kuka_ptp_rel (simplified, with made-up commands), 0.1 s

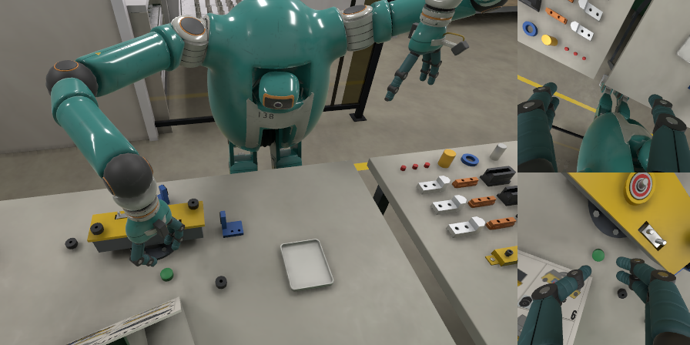R joints 82 72 -69 85 -84 86 78, 514 -346 942, -3 3 -100, -68 73 5, 35, tips 0 -26 146, 12 26 146, -12 26 147. L joints 109 95 -61 128 -55 102 -2, 300 270 1152, 1 0 -100, 42 -91 1, 126, tips 0 75 145, 12 -74 147, -12 -74 147. Torso joints 471. Base. Camera 918 -227 1548, -70 15 -70, 19 98 2

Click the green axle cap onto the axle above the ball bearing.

R: PTP_REL {A1 -0.92, A2 -0.51, A3 -0.26, A4 -0.41, A5 -0.65, A6 -1.28, A7 0.42}
R: GRIP(35.5)
